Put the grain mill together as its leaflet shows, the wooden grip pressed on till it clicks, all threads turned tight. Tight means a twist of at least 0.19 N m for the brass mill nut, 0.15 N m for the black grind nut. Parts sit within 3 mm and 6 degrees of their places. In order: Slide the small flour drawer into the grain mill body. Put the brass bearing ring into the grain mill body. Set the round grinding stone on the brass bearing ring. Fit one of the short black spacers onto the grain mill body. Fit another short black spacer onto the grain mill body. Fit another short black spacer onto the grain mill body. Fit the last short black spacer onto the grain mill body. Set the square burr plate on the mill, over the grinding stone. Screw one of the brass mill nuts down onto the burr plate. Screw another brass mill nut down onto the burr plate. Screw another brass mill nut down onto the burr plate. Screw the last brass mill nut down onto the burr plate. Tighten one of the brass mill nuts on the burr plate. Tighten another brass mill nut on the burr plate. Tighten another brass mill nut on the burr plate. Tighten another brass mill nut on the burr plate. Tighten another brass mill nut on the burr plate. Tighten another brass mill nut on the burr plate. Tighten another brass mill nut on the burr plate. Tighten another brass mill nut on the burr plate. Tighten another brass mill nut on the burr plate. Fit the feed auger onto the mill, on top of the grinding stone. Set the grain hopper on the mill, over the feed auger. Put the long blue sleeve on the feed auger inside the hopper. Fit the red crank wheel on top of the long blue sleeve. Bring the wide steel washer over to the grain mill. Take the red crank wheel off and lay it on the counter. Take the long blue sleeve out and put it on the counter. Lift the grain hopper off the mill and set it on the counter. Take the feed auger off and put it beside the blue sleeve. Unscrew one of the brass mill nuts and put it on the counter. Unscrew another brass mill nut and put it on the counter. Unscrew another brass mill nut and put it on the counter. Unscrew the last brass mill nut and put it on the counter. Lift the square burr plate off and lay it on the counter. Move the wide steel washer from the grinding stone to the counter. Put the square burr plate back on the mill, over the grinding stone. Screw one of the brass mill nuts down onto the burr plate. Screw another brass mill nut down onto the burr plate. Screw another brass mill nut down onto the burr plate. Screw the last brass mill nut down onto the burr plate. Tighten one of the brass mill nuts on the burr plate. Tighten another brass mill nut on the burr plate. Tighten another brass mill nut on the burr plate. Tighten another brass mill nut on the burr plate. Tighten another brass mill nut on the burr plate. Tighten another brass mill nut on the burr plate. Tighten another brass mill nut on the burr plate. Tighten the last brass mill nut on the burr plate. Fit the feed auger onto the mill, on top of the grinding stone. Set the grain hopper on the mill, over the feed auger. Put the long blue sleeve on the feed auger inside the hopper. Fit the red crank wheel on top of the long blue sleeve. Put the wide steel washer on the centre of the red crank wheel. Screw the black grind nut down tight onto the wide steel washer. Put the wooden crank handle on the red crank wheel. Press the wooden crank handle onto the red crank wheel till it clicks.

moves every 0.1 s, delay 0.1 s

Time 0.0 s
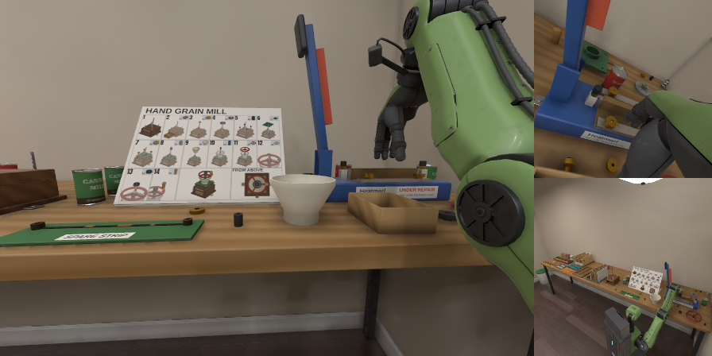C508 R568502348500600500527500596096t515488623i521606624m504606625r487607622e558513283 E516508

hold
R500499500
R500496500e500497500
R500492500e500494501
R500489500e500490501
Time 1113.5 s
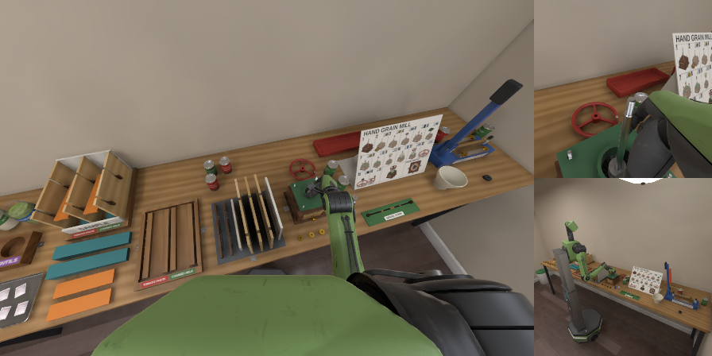C558 R550660338466590525559500581044t515506624i515587626m506545565r490542558e558635233 E500558

R499444500500503500500m500500506r500499505
R499444500500503500500m500499505r500499505
R499447500m500499504r500499504
R499455500500502500500
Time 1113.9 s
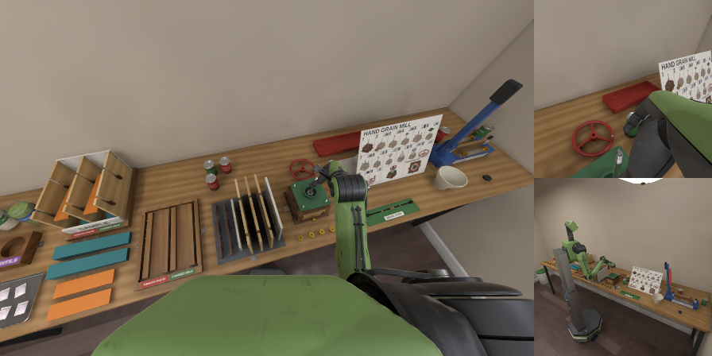C558 R550636338467590527562499578046t515505624i515588626m506544572r490541565e560634242 E500558

R499473500m500500501
R500490500m500500501
hold
hold
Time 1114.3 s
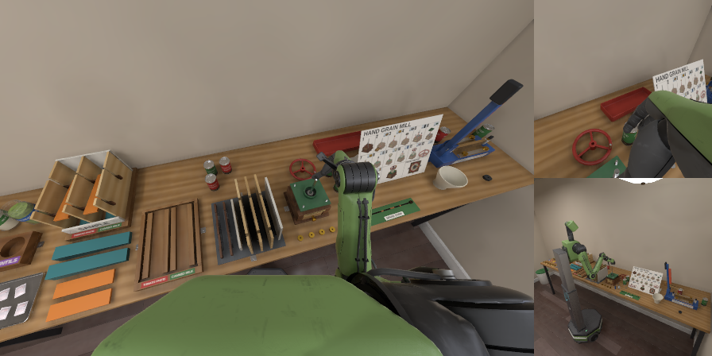C558 R550627338467590528564499577046t515505624i515588626m506544574r490540566e560633251 E500558

B500500495
B500500481
B500500463
R501500499 B500500450
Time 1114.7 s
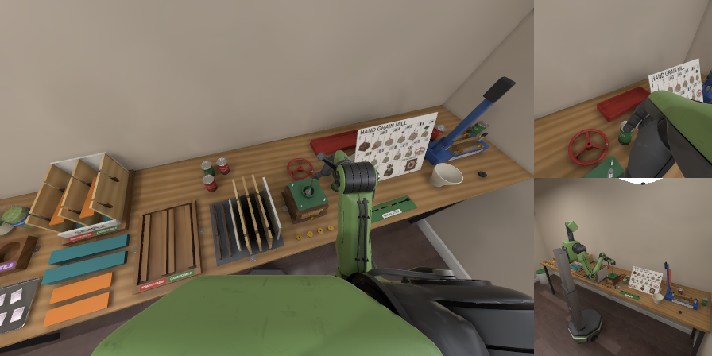C558 R550627338467590528564499577046t515505624i515588626m506544574r490540566e560633251 E500558

B500500448
R501500499500500500500 B500500457
B500500475
hold
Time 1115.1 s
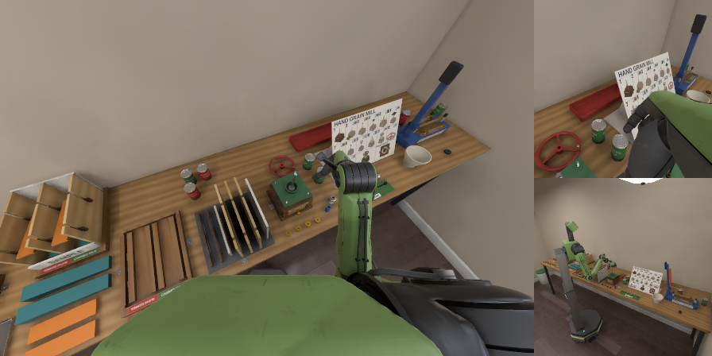C558 R550627338467590528564499577046t515505624i515588626m506544574r490540566e559633251 E500558

R498500501
hold
hold
hold
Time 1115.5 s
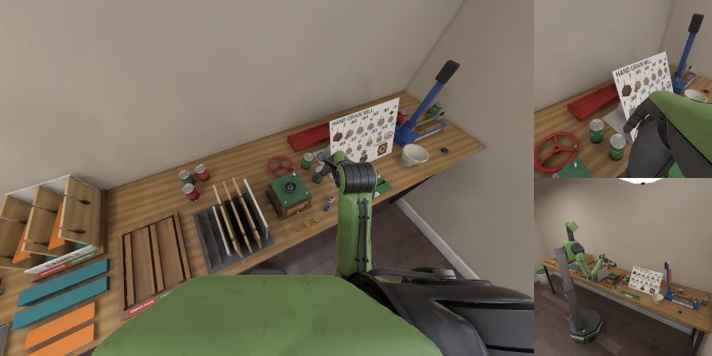C558 R550627338467590528563499577046t515505624i515588626m506544574r490540566e560633251 E500558

hold
hold
R500502500t500501500
R501514500499497497500t500509500i500492500
